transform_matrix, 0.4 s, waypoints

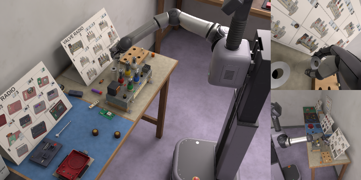R 648 -190 90, 0 0 -100, 66 -75 -1, 31, tips 13 14 104, 20 58 105, 5 59 105, -8 34 53. Base. Camera 311 1227 1289, 11 -70 -71, -99 -16 1
matrix: 0.752 0.659 -0.003 0.648 0.659 -0.752 0.004 -0.190 0.001 -0.005 -1.000 0.090; gripper: 0.031; thumb: 0.013 0.014 0.104; index: 0.020 0.058 0.105; middle: 0.005 0.059 0.105; ring: -0.008 0.034 0.053
base: 0.000 0.000 0.000

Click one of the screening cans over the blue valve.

matrix: 0.611 0.792 -0.004 0.648 0.792 -0.611 0.002 -0.190 -0.001 -0.004 -1.000 0.200; gripper: 0.017; thumb: 0.015 0.044 0.096; index: 0.018 0.042 0.101; middle: 0.005 0.044 0.100; ring: -0.008 0.034 0.050
